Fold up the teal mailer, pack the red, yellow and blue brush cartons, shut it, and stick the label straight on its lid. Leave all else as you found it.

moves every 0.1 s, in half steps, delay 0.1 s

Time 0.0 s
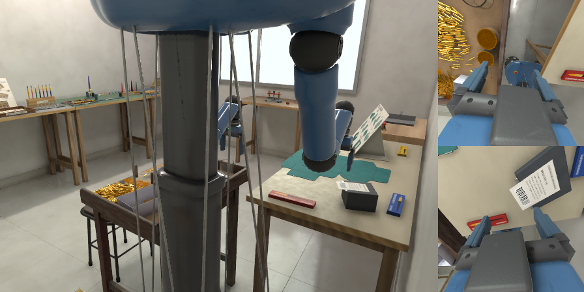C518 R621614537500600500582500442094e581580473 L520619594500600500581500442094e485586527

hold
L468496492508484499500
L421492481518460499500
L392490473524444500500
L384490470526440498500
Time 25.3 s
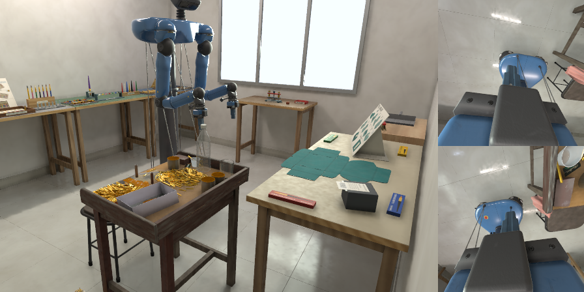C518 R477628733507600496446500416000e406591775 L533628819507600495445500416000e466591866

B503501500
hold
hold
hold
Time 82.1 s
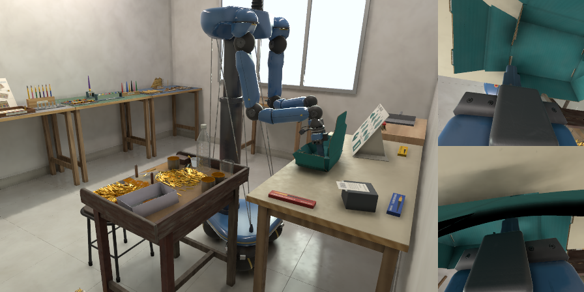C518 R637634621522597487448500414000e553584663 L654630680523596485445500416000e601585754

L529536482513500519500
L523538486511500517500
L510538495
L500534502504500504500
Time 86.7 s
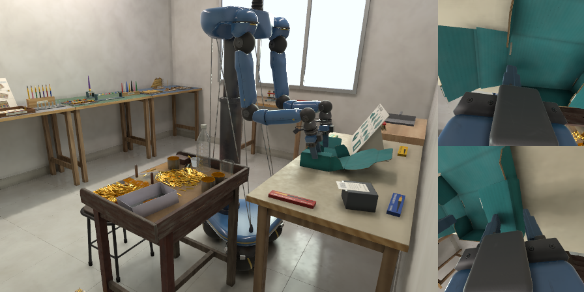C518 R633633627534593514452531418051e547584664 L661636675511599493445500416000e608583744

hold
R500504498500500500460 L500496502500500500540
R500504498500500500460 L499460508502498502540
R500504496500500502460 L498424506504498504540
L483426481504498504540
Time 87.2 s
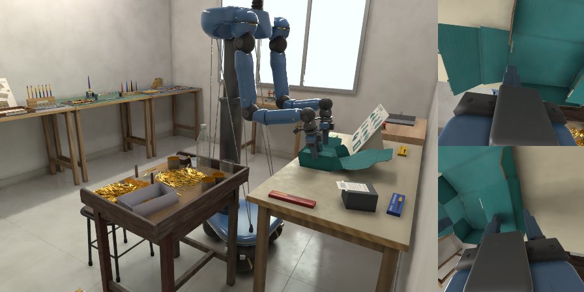C518 R633632627535593515453531418045e547584663 L660628676509599494446500416000e609583743

R498508496498500502463 L467454452504496506540
L461498431504496506540
L461538427504498506540
L470570444504498506540
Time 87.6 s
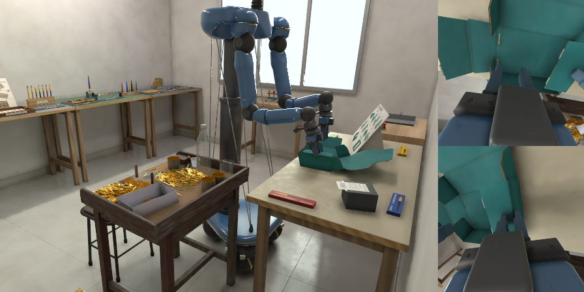C518 R633631626535592515453532418016e548584663 L652626663505600497448500415052e611580734

L480588463504496506538
L490598477504496506500
L493594483502498506500
L497570492
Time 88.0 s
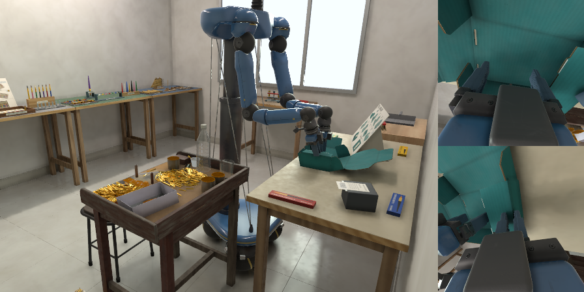C518 R633631626535592515453531418015e548584663 L649646657501600501450501414090e613578728

R500514502498500502535 L500540498
R500504502 L502526500
R496494500504500502500 L504522500
R487496487534492506500 L504524502
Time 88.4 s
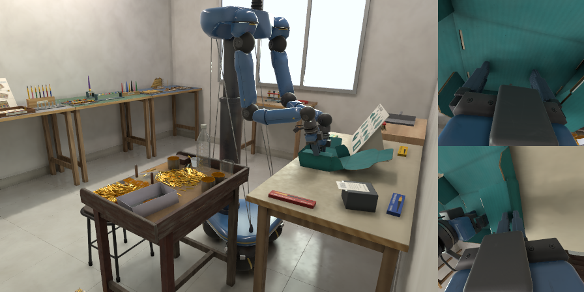C518 R632630627535592516453532418006e548584663 L648651657500600500450500414090e614577726

R474500464564482508500 L504524502
R462498433554484506500
R452500409522492505487
R450502408498498506500
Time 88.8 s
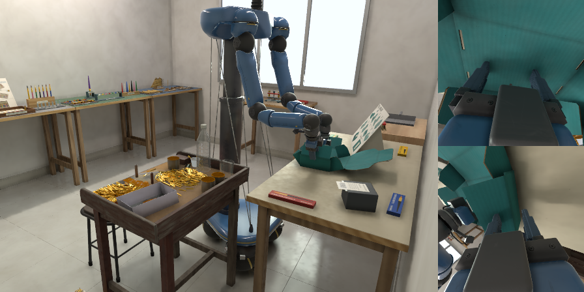C518 R624629614528583548458556428050e557580647 L648651657500600500450500414090e614577727

R459500423489500507460
R472476444479500513460
R485438461467500520472
R511420481446502524500
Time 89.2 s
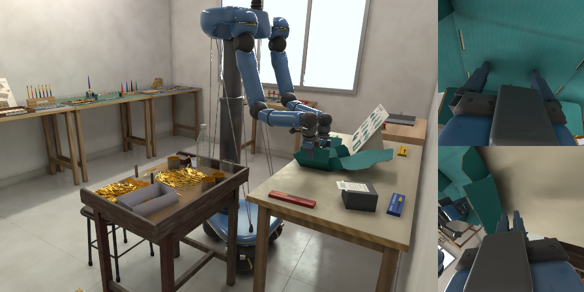C518 R616623601520591535454540421000e557579644 L648651657500600500450500414090e614577726

R542424503426504527500
R545444511439504520500
R528474504469502508500
hold
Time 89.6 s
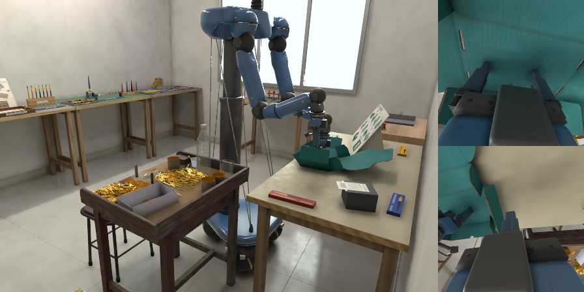C518 R623610603507600495449500414000e560580652 L648651657500600500450500414090e614577726

hold
hold
hold
hold
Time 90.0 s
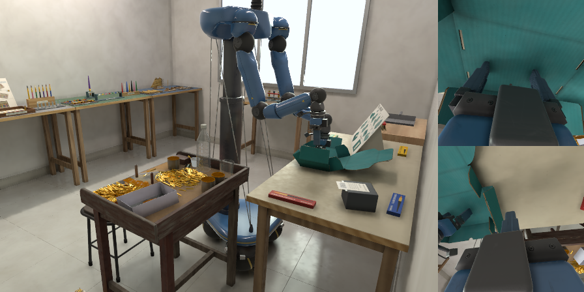C518 R623610602508600495449500414000e560580652 L648651657500600500450500414090e614577726

R506504498
hold
hold
R510502499
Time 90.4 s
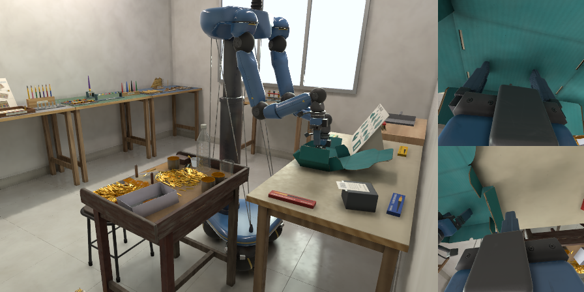C518 R623611603508600495449500414000e560580652 L648651657500600500450500414090e614577726

R545502509500498498500
R581500520498498498500
R597504523498500496500
R599512521498500496500
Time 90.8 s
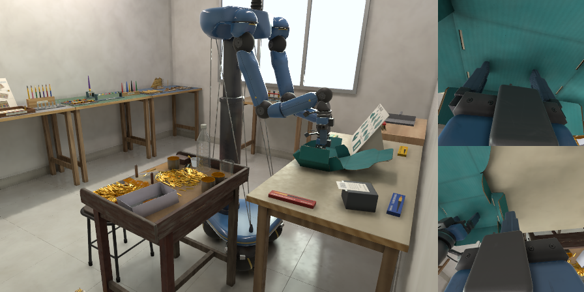C518 R637610607510599494450500413000e568577651 L648651657500600500450500414090e614577726

R593528516498500496500
R588546510498500494500
R574566501498500494500
R563578492498500494500
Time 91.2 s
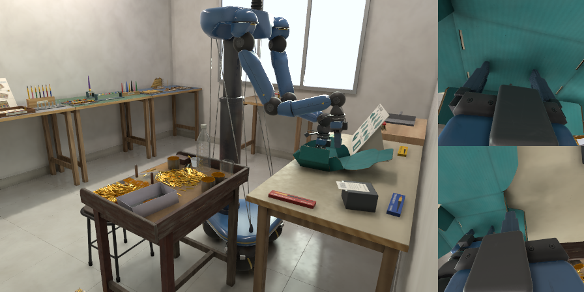C518 R655620609513599493450500413000e578572650 L648651657500600500450500414090e614577726

R551586485496500494500
R537586484496500494500
R510556495497500492500
R488518505495500490500
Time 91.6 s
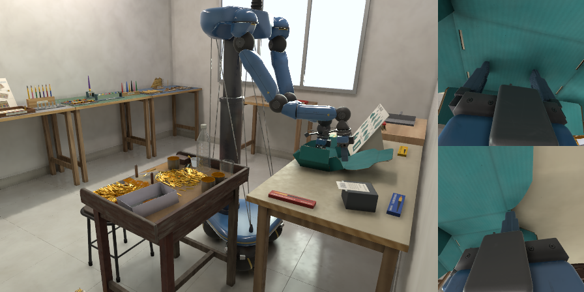C518 R662635608518598490450500414000e581570649 L648651657500600500450500414090e614577726

R471494516495500492500
R462484523496500496500
R458488525
R458496525
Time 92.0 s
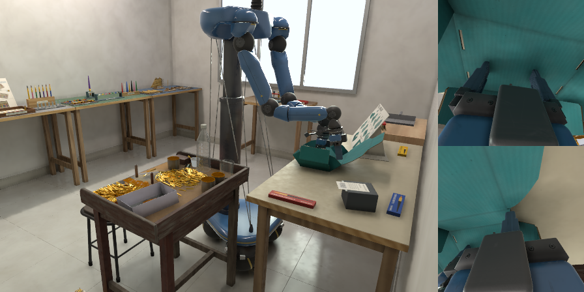C518 R655631613522597487450500413000e570577655 L648651657500600500450500414090e614577726

R460504525
R462510525
R466516522502500500500
R469518516
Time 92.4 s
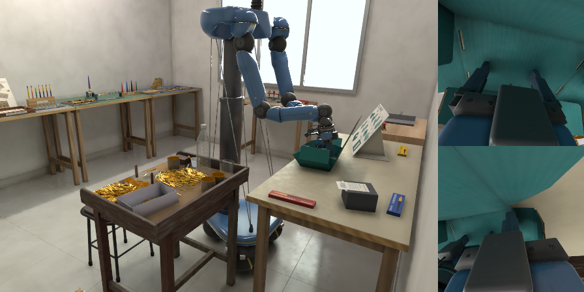C518 R646631619523596487450500413000e561581660 L648651657500600500450500414090e614577726

R475518512
R481518509
R490516503
R494514502
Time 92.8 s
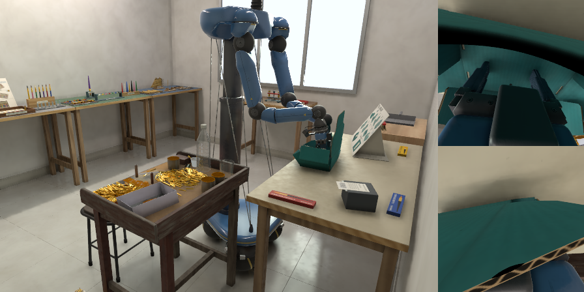C518 R642633621523596487450500413000e557582662 L648651657500600500450500414090e614577726

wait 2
R498514498
hold
L504516502500500498460
L506484504497500492460
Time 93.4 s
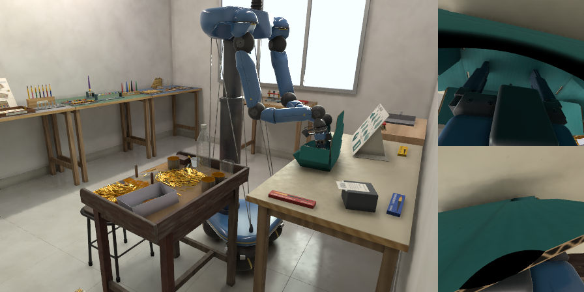C518 R642633621523596487450500413000e556583662 L648651657500600500450500414090e613577727

L505444510493500485460
L503416518489500483500
L498412532489500483500
L497418544491500483460
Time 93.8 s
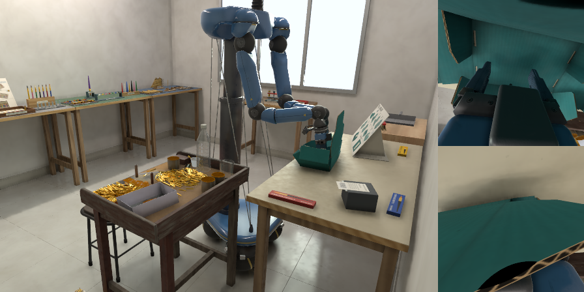C518 R642633621523597487450500413000e556583662 L649638660511599493450500414069e608582737

L496428554491500483460
L493450570491500483460
L490476582491500481460
L490504588491500481470
